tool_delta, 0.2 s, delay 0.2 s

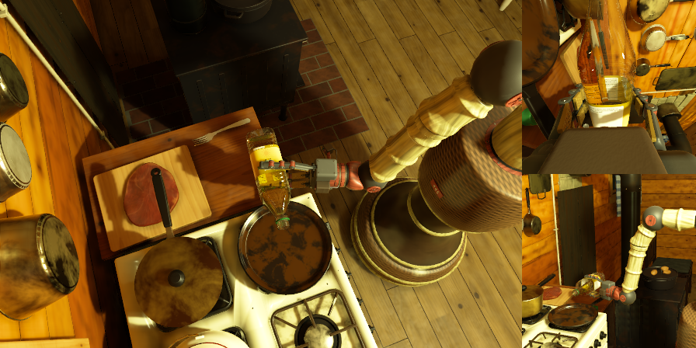R 16 947 394, -100 1 4, -1 -100 5, 74. Camera 1081, 0 92 38, 100 0 0

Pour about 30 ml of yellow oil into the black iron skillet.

R502512500497500491497
